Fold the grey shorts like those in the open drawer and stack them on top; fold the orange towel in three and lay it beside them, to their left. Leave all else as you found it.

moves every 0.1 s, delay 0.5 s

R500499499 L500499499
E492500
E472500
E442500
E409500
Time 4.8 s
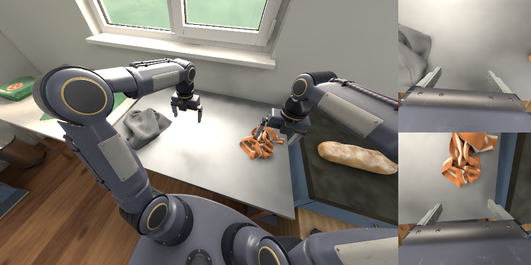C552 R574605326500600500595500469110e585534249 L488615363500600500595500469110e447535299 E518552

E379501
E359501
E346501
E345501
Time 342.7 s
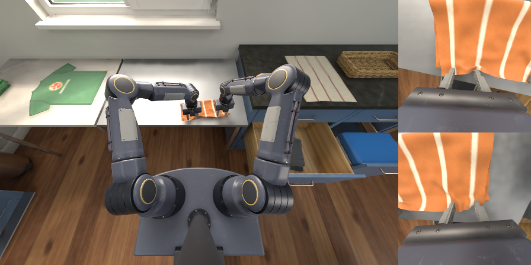C562 R540682381500600500599500517046e569571330 L491682373500600500599500517046e435584334 E500562

R503488492 L499488492e494494496
R501479497 L500480496e495490495
R499470499 L500470499e495485492
R499464500 L500464499e495482490
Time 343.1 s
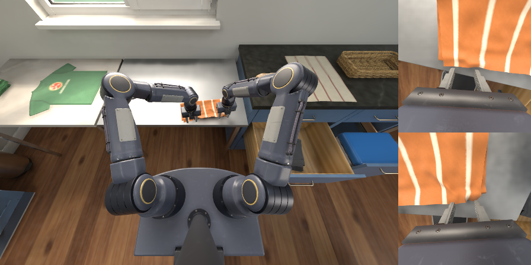C562 R543682376500600500599500517046e572568328 L490682367500600500599500517046e433581333 E500562

R500475499 L500474499
R500490499 L500490499500500500500
hold
hold
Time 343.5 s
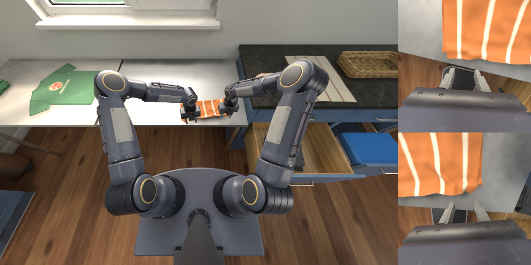C562 R544677373500600500599500517046e573563324 L490677363500600500599500517046e431577331 E500562

R497499504500493500500 L499500505500507500500
R495499510500485500500 L498499511500515500500
R495500512500483500500 L497500513500518500500
R495500512500483500500 L498500513500518500500
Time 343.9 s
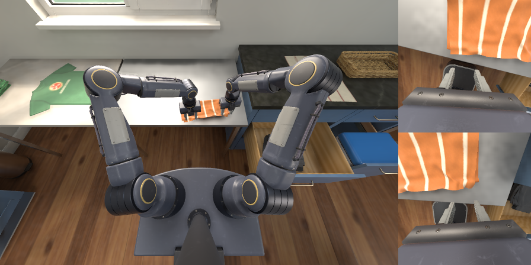C562 R544667373500600500599500517046e574558320 L490667364500600500599500517046e430572328 E500562

R495500512501482500500 L498500512500518500500
R495500511501482500497 L498500512501518500497
R495500511500483500500 L498501511501518500500e498512505
R495501510500483500500 L498500511500517500500
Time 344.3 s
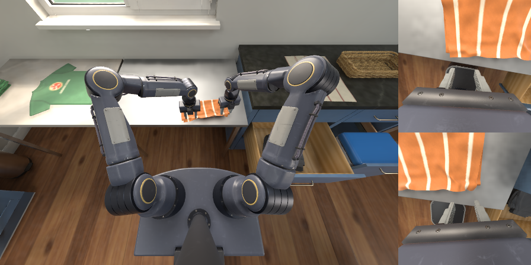C562 R543667374500600500597500524046e574560322 L490667365500600500600500510046e430573329 E500562

R495501510500482500500 L498501511500517500500
R496501510500483500500 L498501511500518500500
R496501510501483500500 L498501510500518500500
R496501509501483500500 L499501510500517500500
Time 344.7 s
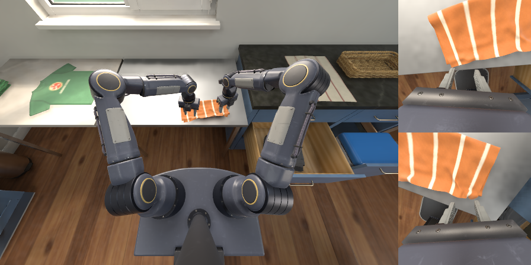C562 R541667381500600500586500551046e574564324 L489667372500600500598500479046e430577330 E500562

R497501509500483500500 L498501510501517500500
R497502509500482500500e500515507 L498501509501518500500
R497502509500482500500e500515507 L498502509500518500500
R497502508500483500500e498513507 L499502509500518500497
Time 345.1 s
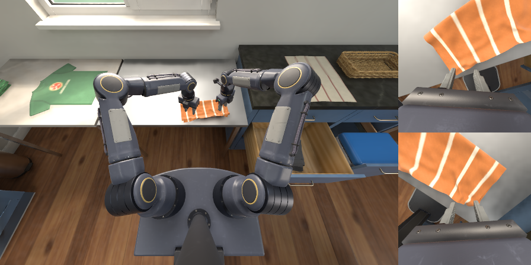C562 R539668385500600500570501572043e573569328 L488668377500600500589500454043e430581332 E500562

R497502508501483500500e497511506 L499502509500518500497
R497503508501483500497e497512506 L498503508500518500500
R498502508500483500500 L498503508501517500500
R498503507500482500500 L499503508501518500500
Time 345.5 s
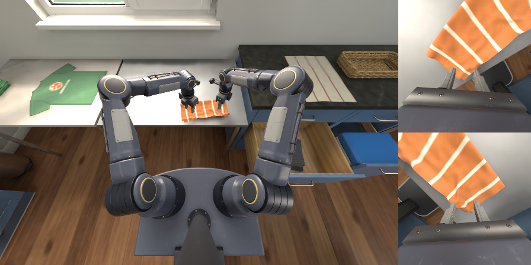C562 R537669390500600500548500588043e573573330 L487669381500600500574500432043e430584333 E500562

R497503507501483500500 L499504507500518500500
R498505507500484500500 L499504507500517500500e503513504
R498509508500486500500 L498509507500513500500
R499515508500490500500 L498515508500509500500
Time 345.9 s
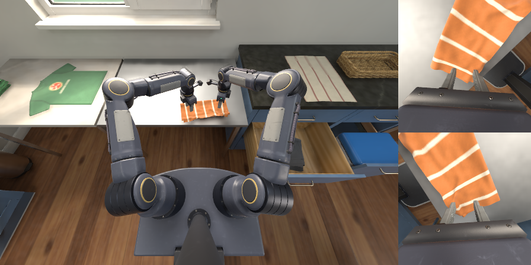C562 R536670394500600500525500597043e573577332 L487670385500600499553499415040e431588335 E500562

R499519506501492500500 L499520507501507500500
R499520504501493500500 L500520504501506500500
R499517502500495500500 L499517501500504500500
R500513500 L499513500
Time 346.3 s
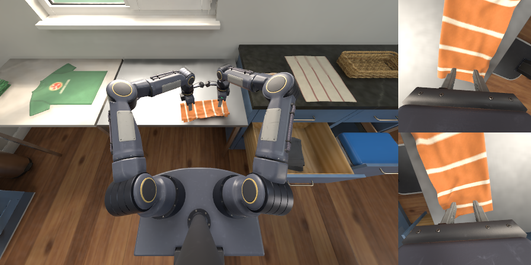C562 R535672397500600500499500600040e571582334 L486672389500600500529500404040e432592336 E500562

R500509499 L500510499
R500508499 L500507499
R500504499 L500504499
hold
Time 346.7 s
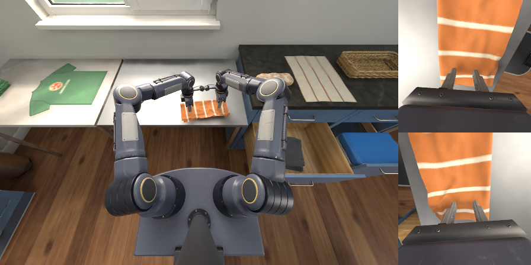C562 R535680400500600500485500599040e569589337 L486680392500600500517500402040e434598337 E500562

hold
hold
R499500493500501500500 L499500495500501500500
R498500487500502500500 L497500491500502500500
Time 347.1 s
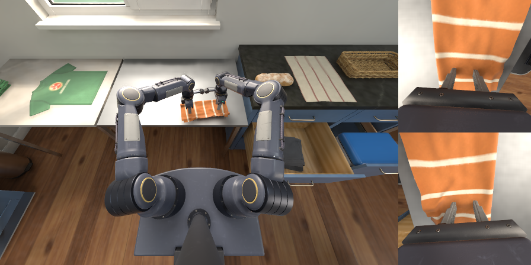C562 R535685401500600499483501599040e568593338 L485685392500600500516500401040e435600338 E500562

R497499484500503500500 L496499489500502500500
R496499484500503500500 L496499488500503500500
R497500484500503500500 L496500489500503500500
R497500484500503500500 L496500489500503500500e490501497
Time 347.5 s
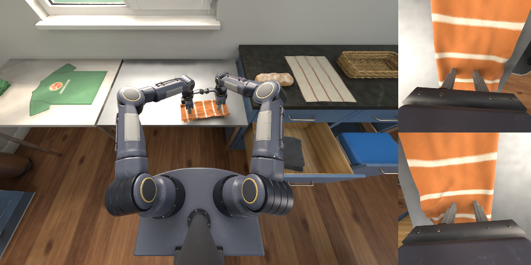C562 R535685400500600500484500599040e568593338 L485685392500600500516500401040e435601338 E500562

R497499485500503500500 L496499489500502500500
R497499485500502500500 L496500489500502500500
R497500485500502500500e504496498 L496500490500503500500
R497500484500503500500 L497500489500503500500
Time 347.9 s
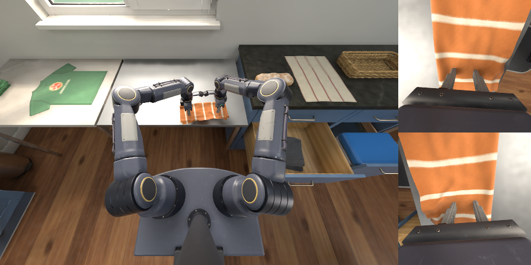C562 R533685394500600500488500599040e570588337 L484685388500600500512500401040e432599337 E500562

R497499484500503500500 L497500489500502500500
R496499484500502500500 L496499489500502500500
R496500485500502500500 L496500489500503500500
R497500485500503500500 L497500489500503500500
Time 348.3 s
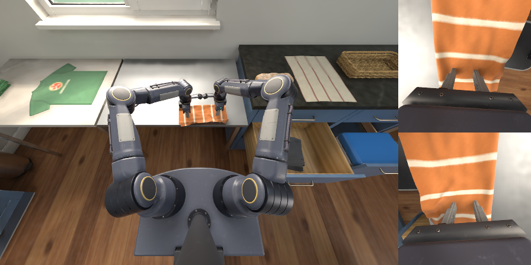C562 R532685388500600500491500600040e572584335 L482685384500600500508500400040e428598336 E500562

R497499485500503500500 L497499489500503500500
R497499486500502500500 L496500490
R498500491 L498500493500501500500
R500500496500501500500
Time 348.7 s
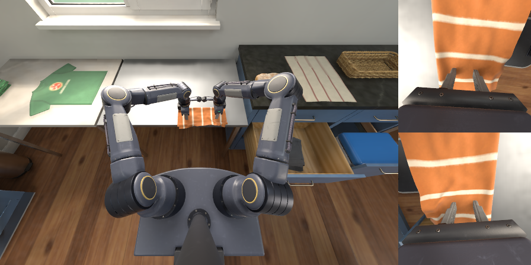C562 R531685382500600500495500600040e573581334 L481685380500600500505500400040e425596335 E500562

hold
hold
hold
hold
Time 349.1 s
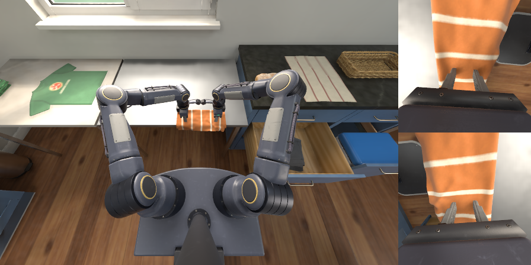C562 R530685377500600500499500600040e573578332 L480685376500600500501500400040e422594333 E500562

hold
hold
hold
hold
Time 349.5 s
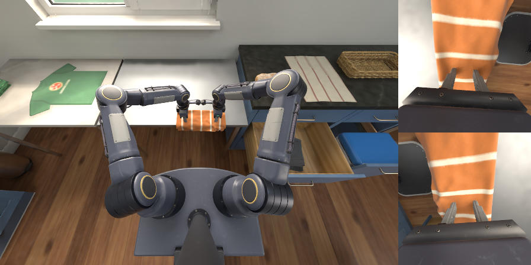C562 R530685376500600500500500600040e573577332 L480685376500600500501500400040e422594333 E500562

hold
hold
hold
hold
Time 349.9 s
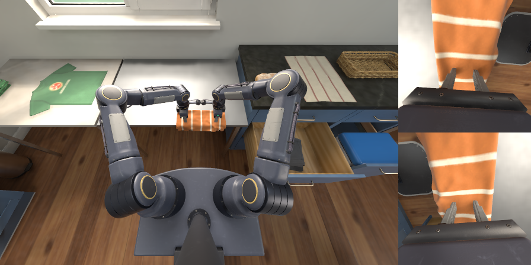C562 R530685376500600500500500600040e573577332 L480685376500600500501500400040e422594333 E500562

hold
hold
R504486497502504500505 L494486498502499500505
R508474495504508500510 L489474496504497500510
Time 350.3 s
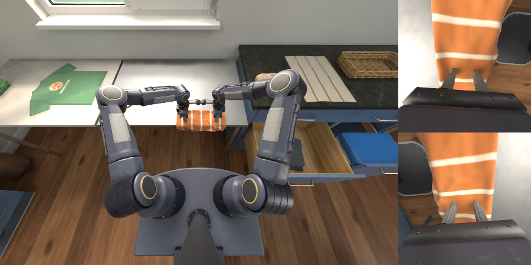C562 R530685376500600500500500600040e573577332 L480685376500600500501500400040e422594333 E500562

R508471493505509500500 L489471493505495500500e487480489
R506478492505508499517 L493478491505495500516
R503485491507505499500 L496486490507497501500
R502491488510502498506 L498491488510499501506
R501494483512501498500 L499493484512500501500
R500494480513500498506e488477485 L499494481512500501507
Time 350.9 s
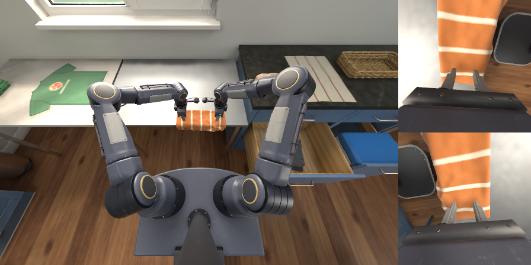C562 R532678375500600504507496600040e574572329 L477678375500600504504504400042e419589331 E500562

R500495480512500498500e484478486 L500496480512500501500
R501496480512500498506e479479487 L500496480513500501506
R501496482512500499500 L500496482512500501500
R500498484512500499503 L501498484512500501500
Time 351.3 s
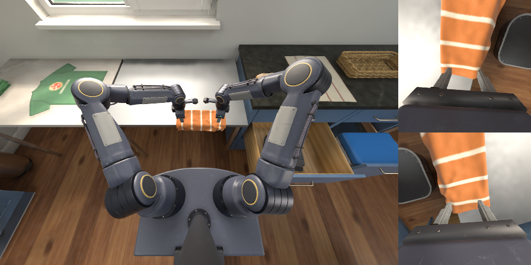C562 R533673370503599516513483598063e574562323 L475673370499599516508516402062e415581326 E500562

R501501487512500498500 L500501487512500501500e501503502
R500505490512500498500 L500504489512500501505
R500509492512500498500 L500509491512500501500
R500512492513500498505 L500513492512500501500
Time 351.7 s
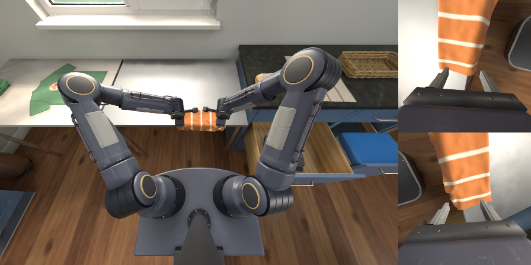C562 R534671362505594534512466593075e566552317 L475671362497594535507535406075e415573322 E500562

R500515493513500499500 L500516493512500501500
R499516494512500499500 L501516494512500501505
R499515496512500499500 L501515496512500501500
R499515498512500499500 L500515497512500500500
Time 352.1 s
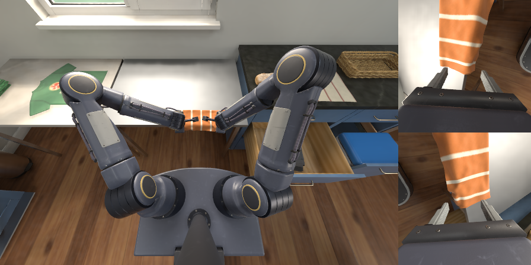C562 R534672358507586550511450586078e562550316 L475672357496586551506551414080e416573323 E500562

R499514500511500499500 L501514500511500500500
R499513503509500499503e483530514 L501513502509500501500
R500513504508500498500e485528512 L501513504509500501500
R500513506508500498500e488528511 L500513506508500501500
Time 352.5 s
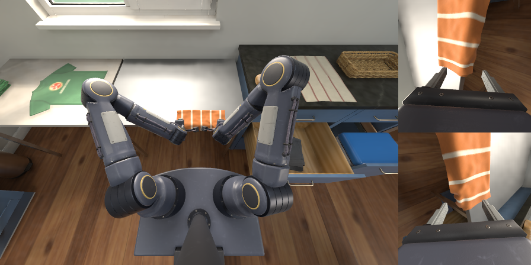C562 R533679355509576565510435575083e560561326 L475679355495576565506565424085e419583329 E500562

R501510507508501499500 L500510507507500501500e519508507
R501506508508500499500 L500506508507500501500e531494508
R501503508 L500502508505500500500e524491505
R500501509502500500500 L500500509503500500500
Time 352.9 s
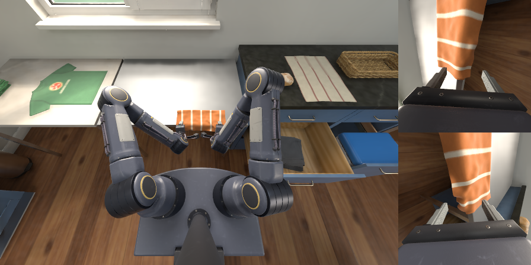C562 R533685356510565575509424565085e554575334 L476685355494565576505576435085e423596334 E500562

R500499509 L499499510
R500499511501500500500 L500500511
R500499512 L500499512501500500500
R500500512501500500500 L500499511
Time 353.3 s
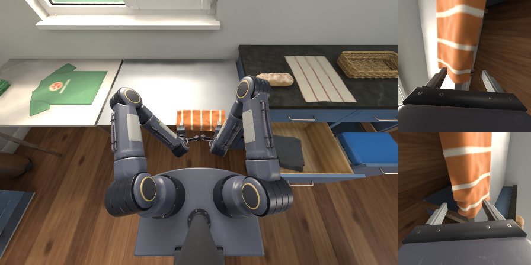C562 R533689359511556582507417556086e550586338 L476689359494557582504582444085e431600337 E500562

R500499508 L500499507
hold
hold
hold
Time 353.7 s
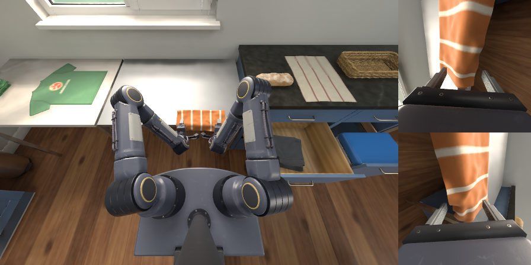C562 R533689364511555583507417555086e550586338 L476689363494555583504583445085e433598338 E500562

hold
R500497501 L500497502
R500494503500500500497 L500494504
R500492502 L500492503
R500492500 L501492499500500500497
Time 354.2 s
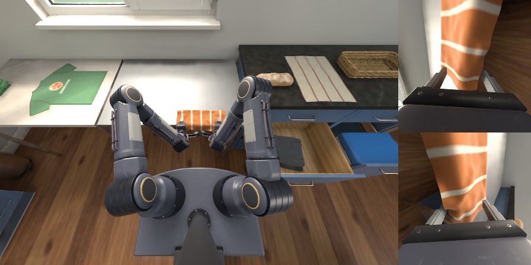C562 R533689367511555583507416554086e551586338 L476689366494555583504584445085e433598337 E500562

R500493498 L501493497
R500494497500500500495 L500493497
R500494497 L500494497500500500496
R500493496500500500496 L500494496500500500492
R501493495 L500494495
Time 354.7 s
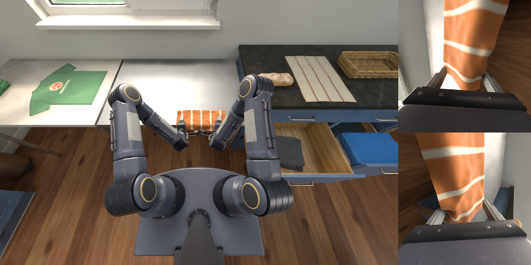C562 R533687368511555583507416554086e551583337 L475687368494555584504584446085e432595337 E500562

R500494494500500500494 L500493494500500500494
R500494494 L500493494
R500494494501500500494 L500494494501500500494
R500494494 L501495494
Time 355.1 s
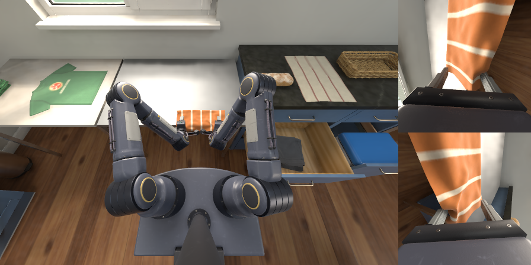C562 R533685367511555583507416554078e552581336 L476685367494555583504584445078e432593336 E500562

R500495494 L501495494
R500496496
L500498498
hold
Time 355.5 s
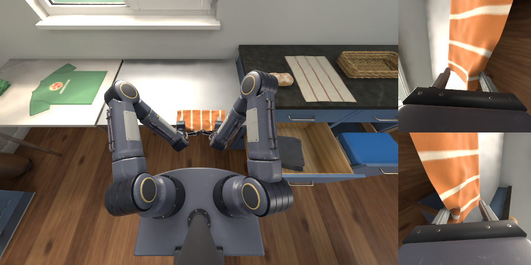C562 R533682365511555583507416554068e552579335 L476682365494555583504584445068e432591336 E500562

hold
hold
hold
R500497498501500500500 L500497498501499500500
